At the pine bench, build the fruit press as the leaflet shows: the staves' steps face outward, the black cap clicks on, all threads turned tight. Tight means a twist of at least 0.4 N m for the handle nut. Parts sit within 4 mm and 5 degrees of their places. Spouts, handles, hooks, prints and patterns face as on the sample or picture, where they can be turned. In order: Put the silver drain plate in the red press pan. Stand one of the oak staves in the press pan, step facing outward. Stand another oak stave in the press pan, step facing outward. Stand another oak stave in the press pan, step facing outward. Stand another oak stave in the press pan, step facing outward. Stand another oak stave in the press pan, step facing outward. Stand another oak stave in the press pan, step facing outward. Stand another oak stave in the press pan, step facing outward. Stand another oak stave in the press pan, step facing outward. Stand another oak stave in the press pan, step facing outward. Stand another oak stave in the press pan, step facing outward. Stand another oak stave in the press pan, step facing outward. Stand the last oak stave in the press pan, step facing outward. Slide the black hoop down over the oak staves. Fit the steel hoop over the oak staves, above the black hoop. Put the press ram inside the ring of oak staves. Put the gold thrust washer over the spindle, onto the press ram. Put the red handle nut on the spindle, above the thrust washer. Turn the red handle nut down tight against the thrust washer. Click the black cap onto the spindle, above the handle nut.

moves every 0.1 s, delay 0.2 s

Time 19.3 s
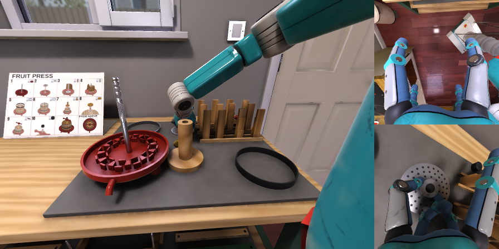C525 R500570389508578562596510475026t500462624i599500606m500501618r517500579e554485348 L390476232501600500570500571126t500573623i573500623m500427623r427500623e382453167 E454524

hold
hold
R501486500
R500471499
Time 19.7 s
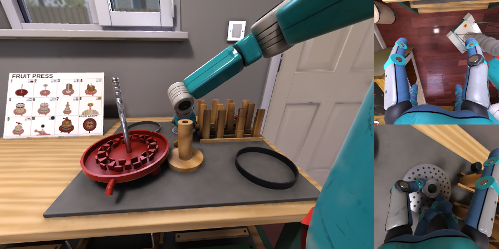C525 R500570389508578561596510475026t500465623i599500606m500504619r517500579e554485348 L390476232501600500570500571126t500573623i573500623m500427623r427500623e382453167 E454524

R492456496501499501500
R483449488500498500500
R472448482500498500500
R463451477500497499500
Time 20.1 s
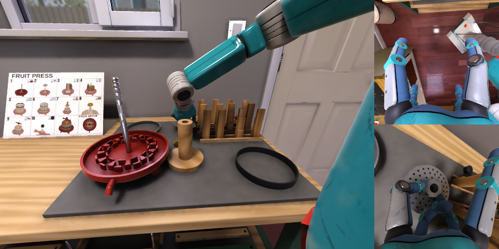C525 R499560388507578562596510476024t500469622i599500606m500506620r517500579e556479348 L390476232501600499570500571126t500573623i573500623m500427623r427500623e382453167 E454524

R459454474500496499500
R458454472500496499500
R463454469500497499500
R467453464500497499500
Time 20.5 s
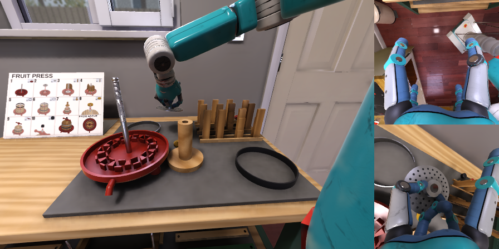C525 R484539379505578562598509480024t500469622i599500606m500506620r517500579e549470348 L390476232501600499570500571126t500573623i573500623m500427623r427500623e382453167 E454524

R475453459500496499500e476476492
R482454455500496499500
R487455452500497499500
R490457450499497499500e482472488
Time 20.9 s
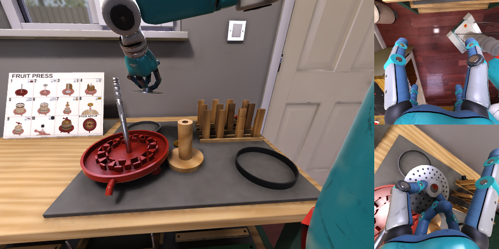C525 R469520364504578562599507485024t500469622i599500606m500506620r517500579e537462345 L390477232501600499570500571126t500573623i573500623m500427623r427500623e383453167 E454524

R491461448499496499500e481463483
R492470451500497499500e480464480
R496497469e484485488
R499520489500499500500
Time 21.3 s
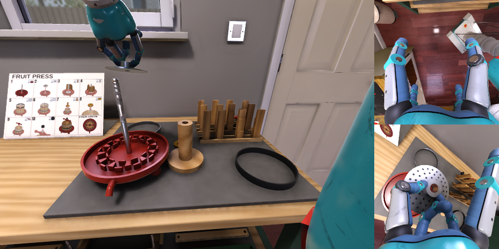C525 R464502343501579562599506491024t500469622i599500606m500506620r517500579e529449340 L390477232501600499570500571126t500573623i573500623m500427623r427500623e382453167 E454524

R500519500
R501506500
hold
hold
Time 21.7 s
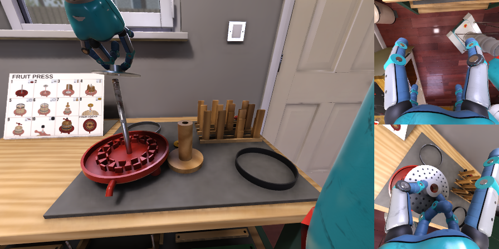C525 R463506335501579562600505492024t500469622i599500606m500506620r517500579e524447337 L390477232501600499570500571126t500573623i573500623m500427623r427500623e382453166 E454524

R499497498505500499500
R497496495510500497500e483492488
R495495493512500497500e480485483
R496495493511500497500e481484482
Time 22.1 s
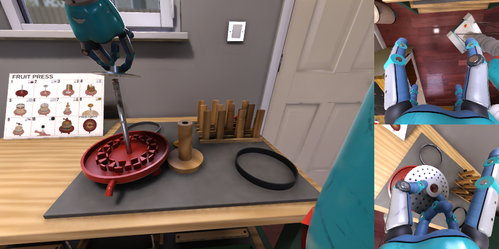C525 R462506335501577564600505493024t500469622i599500606m500506620r517500579e523447336 L390477232501600499570500571126t500573623i573500623m500427623r427500623e382453167 E454524

R499496496506500498500e488491488
hold
hold
hold
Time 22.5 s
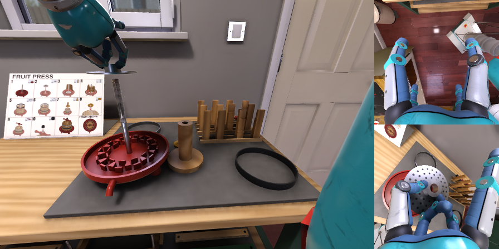C525 R461505333504567574600501493024t500469622i599500606m500506620r517500579e515442330 L390477232501600500570500571126t500573623i573500623m500427623r427500623e382453167 E454524

R501502499502500501500e497499498
R501507499503500501500e494499496
R501508499e493500495
R501508499501500500500e494499495
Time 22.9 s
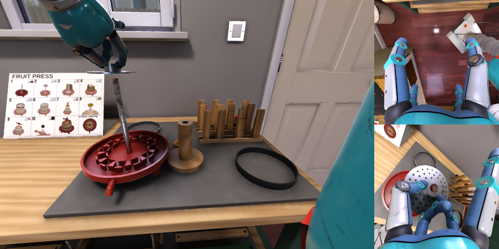C525 R461505333504566575600502493024t500469622i599500606m500506620r517500579e515442330 L390477232501600499570500571126t500573623i573500623m500427623r427500623e382453167 E454524

R501511500
R501515499
R501523499
R500529500
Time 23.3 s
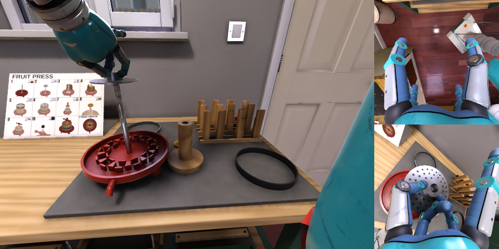C525 R461511333504565576600502493024t500469622i599500606m500506620r517500579e513442328 L390477232501600499570500571126t500573623i573500623m500427623r427500623e382453167 E454524

R500531500
R501530499501500500500
R501531499
R501531499
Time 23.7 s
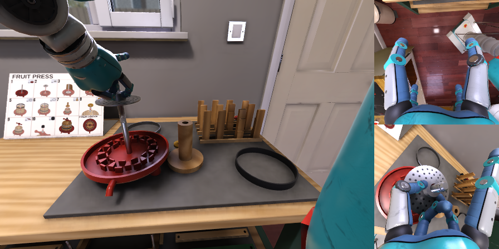C525 R461523333504565576600502493024t500469622i599500606m500506620r517500579e509450329 L390477232501600499570500571126t500573623i573500623m500427623r427500623e382453167 E454524

R501531500
R501531500t500490502i501500499m500485490
R501532500t500483502m500487491
R500531500t500478502m500489493
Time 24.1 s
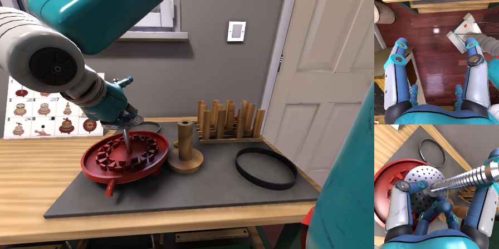C525 R461537333504565576600502493024t500469622i599500606m500506620r517500579e505459329 L390477232501600500570500571126t500573623i573500623m500427623r427500623e382453167 E454524

R499527500t500486501
R500526500t500502500
R500519500t500511499m500497498
R500514499t500512499
